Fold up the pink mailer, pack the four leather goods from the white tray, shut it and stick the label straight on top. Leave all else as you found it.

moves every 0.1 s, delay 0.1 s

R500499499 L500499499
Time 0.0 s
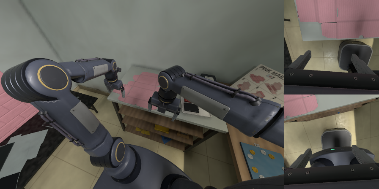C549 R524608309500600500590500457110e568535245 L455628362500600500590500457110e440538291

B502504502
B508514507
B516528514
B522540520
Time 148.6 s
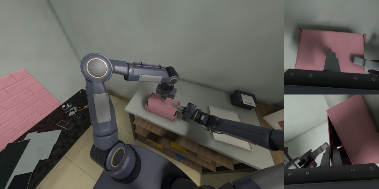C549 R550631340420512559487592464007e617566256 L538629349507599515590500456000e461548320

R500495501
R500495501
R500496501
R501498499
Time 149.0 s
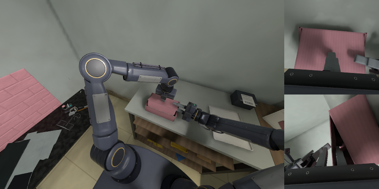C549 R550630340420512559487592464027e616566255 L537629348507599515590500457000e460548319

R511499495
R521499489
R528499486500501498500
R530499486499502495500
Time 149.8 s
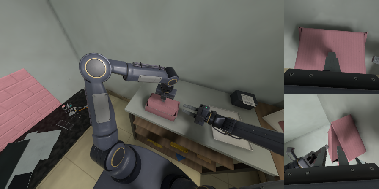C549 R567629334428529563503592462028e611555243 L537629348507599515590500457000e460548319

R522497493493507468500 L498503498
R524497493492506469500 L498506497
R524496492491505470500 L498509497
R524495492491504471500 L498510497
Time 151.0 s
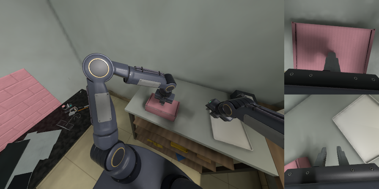C549 R606624325528584547565520426028e581536230 L536637346507599515590500457000e462549321

R547505502520515501500 L500502499
R530505500515510503500 L500501499
R516502500509505502500
R512501500507504501500
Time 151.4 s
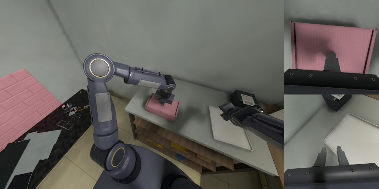C549 R626626325541571558548537421028e580536233 L536638346507599515590500457000e462549321

R511501500506503502500
R510502499505503502500e503502505
R511502498505503502500e513504498
R510501500506503502500e519506493
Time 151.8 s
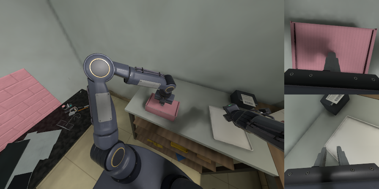C549 R631627326542567562544545422028e579536237 L536638346507599515590500457000e462549321

R511500500506503502500e521507492
R511499501507503501500e521507492
R512499501507503501500e522508491
R512500501507503502500e522510491
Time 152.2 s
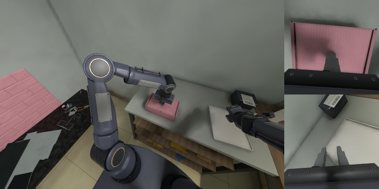C549 R635628326543562566539553425028e588538234 L536638346507599515590500457000e462549321

R511501501507503503500e524511489
R511500500507502503500e527514486
R512500500507502502500e528516485
R512500500507503502500e528518484
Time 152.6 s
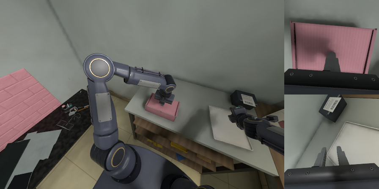C549 R640628326543557570534561429028e597543229 L536638346507599515590500457000e462549321

R512500501508503502500e527519485
R512500500508503503500e525520485
R516501501510503504500e533529480
R525502502515504506500e545547471
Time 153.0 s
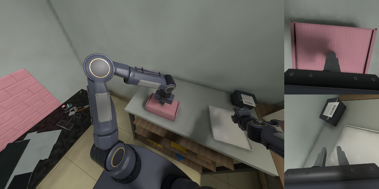C549 R646628327544551574529569434028e608550223 L536638346507599515590500457000e462549321

R533502502518505507500e548562466
R537502501521505509500e546575464
R538502502523504510500e540588464
R538502502523503510500e531600469
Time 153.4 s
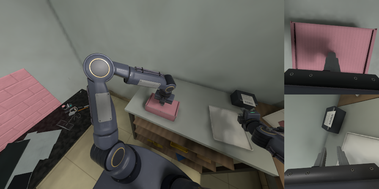C549 R658630328545537581517586452028e627574210 L536638346507599515590500457000e462549321

R541504504523502511500e521610481
R544506506524502511500e510607495
R535511512518501508500e504582512
R522514519509500504500e502552522
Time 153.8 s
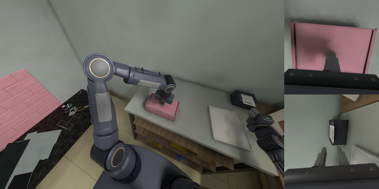C549 R677631330544515588500599483028e636616201 L536638346506599515590501457000e462549321

R509510518e502526521
Re501511511
hold
hold
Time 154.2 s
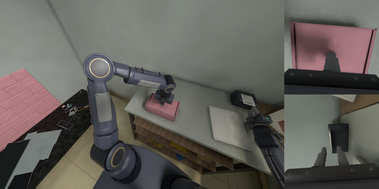C549 R683636335544510589496600491028e636631207 L536638346507599515590501457000e462549321

hold
hold
R498498501
R498498501501500500500
R498498501
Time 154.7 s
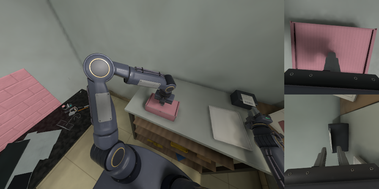C549 R683636336544510589496600491028e636631207 L536638346507599515590501457000e462549321

hold
hold
R499498501 L499498500
R503499510 L498487502
R508499520 L496475505499500500500
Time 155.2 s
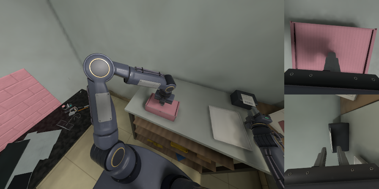C549 R683636336544509590496600492028e636631208 L536638346507599515590500457000e462549321

R509499521e504501524 L490471516496500502500
R507499518e502503520 L483474526493500503500
R506499514e501505517 L479478531492500504500
R505498513e501503516 L479481530492500504500
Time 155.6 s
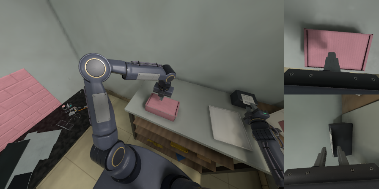C549 R686636344544509590496600492028e638632216 L532628353504599509590500457000e459549320

R503499508e501501511 L483486525494500503500
Re500500503 L488490518496500502500
L494494508498500501500
L497498502
